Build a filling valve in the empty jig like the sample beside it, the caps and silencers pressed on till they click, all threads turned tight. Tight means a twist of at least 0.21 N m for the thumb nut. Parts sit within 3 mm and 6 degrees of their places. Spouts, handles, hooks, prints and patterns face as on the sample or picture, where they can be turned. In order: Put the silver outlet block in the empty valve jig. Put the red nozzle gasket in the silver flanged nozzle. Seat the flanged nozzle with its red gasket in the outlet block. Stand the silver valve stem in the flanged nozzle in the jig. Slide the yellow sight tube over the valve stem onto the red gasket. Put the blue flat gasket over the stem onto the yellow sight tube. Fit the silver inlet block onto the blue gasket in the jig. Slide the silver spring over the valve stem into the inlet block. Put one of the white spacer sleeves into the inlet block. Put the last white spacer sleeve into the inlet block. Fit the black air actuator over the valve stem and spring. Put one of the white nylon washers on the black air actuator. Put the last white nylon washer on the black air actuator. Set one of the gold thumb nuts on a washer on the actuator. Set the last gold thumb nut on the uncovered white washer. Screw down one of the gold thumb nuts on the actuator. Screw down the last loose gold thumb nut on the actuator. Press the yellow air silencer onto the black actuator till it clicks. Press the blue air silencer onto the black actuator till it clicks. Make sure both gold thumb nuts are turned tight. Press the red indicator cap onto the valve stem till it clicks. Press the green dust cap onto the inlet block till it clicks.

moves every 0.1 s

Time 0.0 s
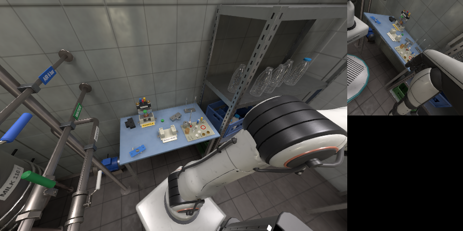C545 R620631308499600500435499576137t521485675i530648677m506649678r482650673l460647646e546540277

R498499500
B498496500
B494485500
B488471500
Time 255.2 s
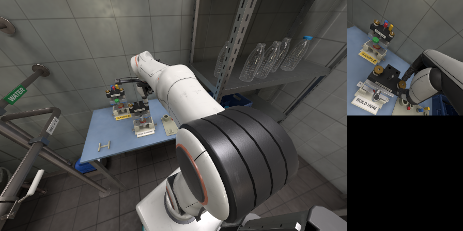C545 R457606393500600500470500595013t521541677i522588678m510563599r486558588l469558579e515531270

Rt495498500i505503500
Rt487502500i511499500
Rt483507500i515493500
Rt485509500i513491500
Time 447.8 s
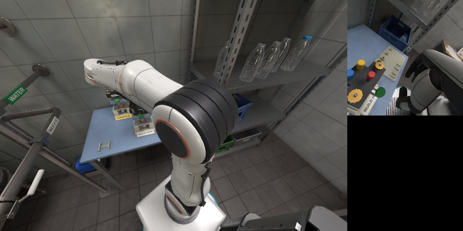C545 R465608368500600500595500531019t524538654i524595657m509561605r486557594l469555585e508530283

R525496485
R517499490
R508500495
hold
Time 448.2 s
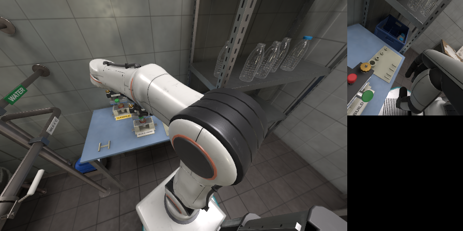C545 R471607365500600500595500531019t524538654i524595657m509561605r486557594l469555585e514530277

hold
hold
R501500500
R501500500
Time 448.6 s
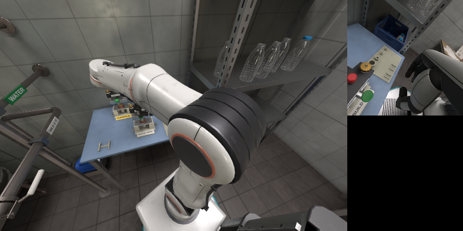C545 R471608365501600500595499531019t524538654i524595657m509561605r486557594l469555585e514530278

hold
hold
hold
hold
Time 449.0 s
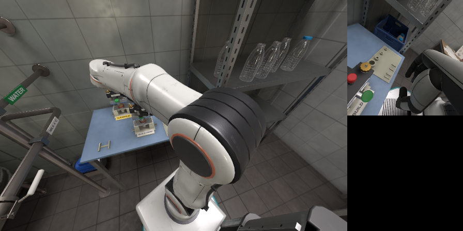C545 R471608365501600500595499531019t524538654i524595657m509561605r486557594l469555585e513530278

hold
hold
hold
hold
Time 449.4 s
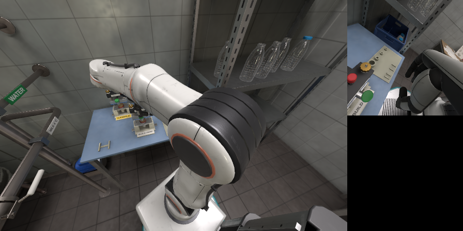C545 R471608365501600500595499531019t524538654i524595657m509561605r486557594l469555585e513530278

done
